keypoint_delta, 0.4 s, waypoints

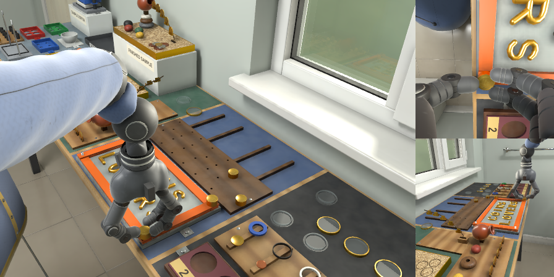R -115 603 570, -1 100 0, 83 1 56, 13, tips 0 -19 157, 15 16 160, -15 17 160. Base. Camera 623, 1 55 84, 100 -2 0

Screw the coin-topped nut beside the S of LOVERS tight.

R500500500510500508490500492t500508497i500492495m500492496 B500500500
